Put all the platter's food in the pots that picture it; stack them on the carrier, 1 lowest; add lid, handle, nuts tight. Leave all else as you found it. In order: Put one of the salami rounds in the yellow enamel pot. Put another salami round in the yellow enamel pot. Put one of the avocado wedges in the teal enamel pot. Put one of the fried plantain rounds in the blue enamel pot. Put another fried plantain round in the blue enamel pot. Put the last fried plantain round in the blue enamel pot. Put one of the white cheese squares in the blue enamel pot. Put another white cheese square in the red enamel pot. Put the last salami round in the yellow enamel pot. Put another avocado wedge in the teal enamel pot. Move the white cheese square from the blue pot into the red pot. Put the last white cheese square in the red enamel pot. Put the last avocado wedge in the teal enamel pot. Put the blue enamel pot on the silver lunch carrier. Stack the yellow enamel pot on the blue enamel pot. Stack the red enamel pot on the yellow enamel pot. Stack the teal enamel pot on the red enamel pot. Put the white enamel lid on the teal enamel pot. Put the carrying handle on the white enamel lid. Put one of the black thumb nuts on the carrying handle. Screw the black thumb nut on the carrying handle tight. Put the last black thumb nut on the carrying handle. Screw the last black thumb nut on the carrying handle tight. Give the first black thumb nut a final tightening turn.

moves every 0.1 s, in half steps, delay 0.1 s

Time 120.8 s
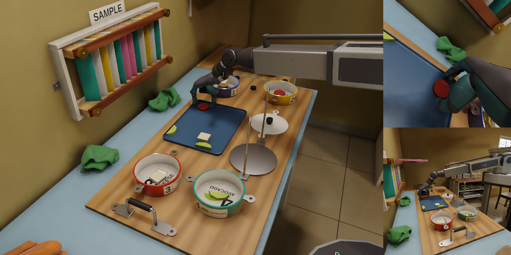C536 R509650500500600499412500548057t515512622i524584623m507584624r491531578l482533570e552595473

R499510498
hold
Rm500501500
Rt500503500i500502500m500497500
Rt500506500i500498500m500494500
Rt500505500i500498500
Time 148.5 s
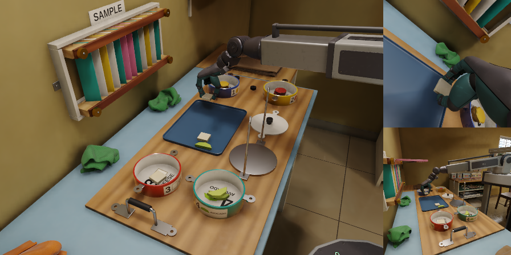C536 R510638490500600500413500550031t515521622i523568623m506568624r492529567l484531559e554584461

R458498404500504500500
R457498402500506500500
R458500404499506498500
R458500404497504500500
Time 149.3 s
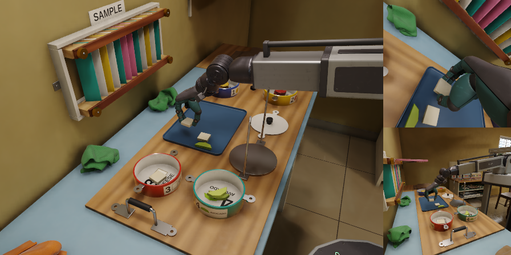C536 R492637448500600500418500557031t515521622i523568623m506568624r492529567l484531559e539583423

R458500404500504500500
R458500404498504501500
R458500404498506501500
R459500405499506498500
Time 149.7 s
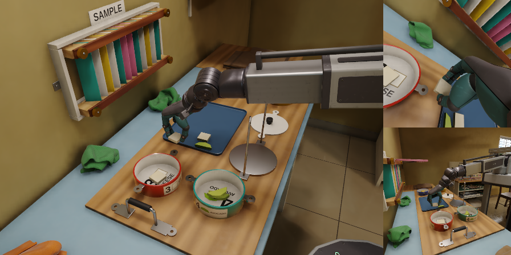C536 R483637427500600500420500560031t515521622i523568623m506568624r492529567l484531559e531583405

R458500404499504498500
R463500413500504500500
R470500430
R479500455498502501500
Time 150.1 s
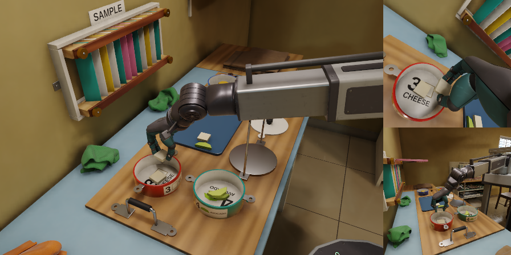C536 R476637409500600500422500563031t515521622i523568623m506568624r492529567l484531559e524583392

R491500481
hold
R500500503
hold
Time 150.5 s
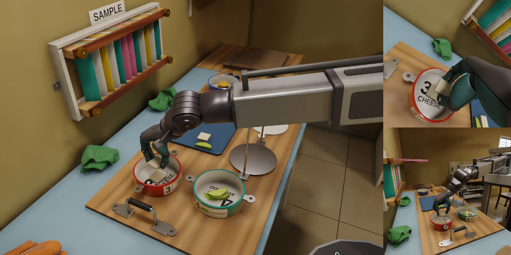C536 R474637403500600500423500563031t515521622i523568623m506568624r492529567l484531559e522583386

Rt500509498i500496499m500494498r500500497
hold
R501500504
hold
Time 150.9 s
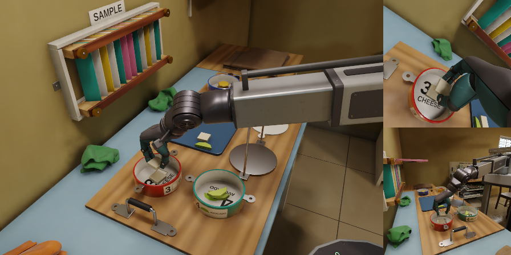C536 R474637403500600500423500563031t515521622i524568623m507567623r492529567l484531559e522583387

hold
hold
R498522501
R497542503
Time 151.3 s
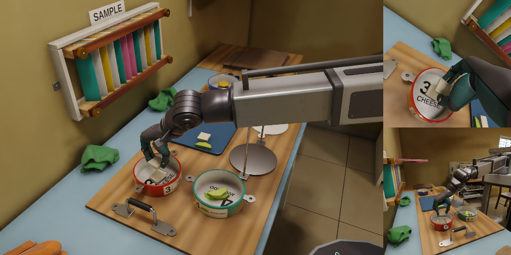C536 R474639404500600500423500563031t515521622i524568623m507567623r492529567l484531559e522585387

R497544503
R498538501
R500530500
R500522500t500507499i500497500m500496499
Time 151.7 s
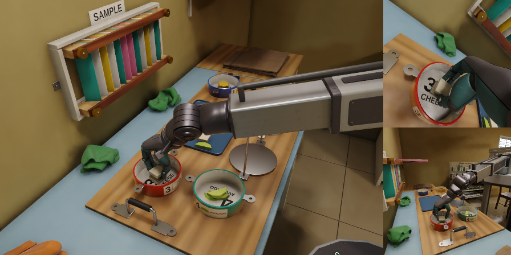C536 R473647404500600500423500563031t515521622i524568623m507567623r492529567l484531559e522592387

R500512503t500502500i500499500m500499500r500500499l500500501
R498504501t500499500i500501500m500501500r500500501l500500501
Rr499500500l501500500
R500500500i500501500m500501500r500500499l501500500
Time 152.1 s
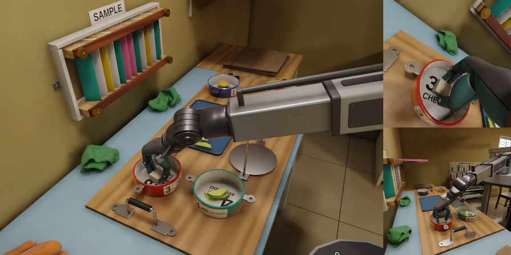C536 R473649404500600500423500563034t515519622i524569623m507569624r492529567l483531559e521594387

Rt500499500i500501500r500500499
Rt500497500i500503500m500503500
Rt500496500i500503500m500504500
Rt500498500i500504500r500500501l500500502
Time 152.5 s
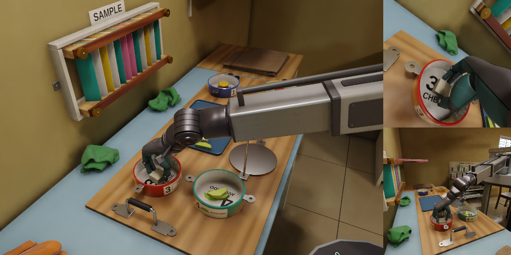C536 R473649404500600500423500563039t515517622i524571623m507571624r492529567l484531559e522594387

Rt500501500m500504499r499501505
Rt500503500r499501505l499501508
Rt500504500r499502505l499501506
Rr500502504
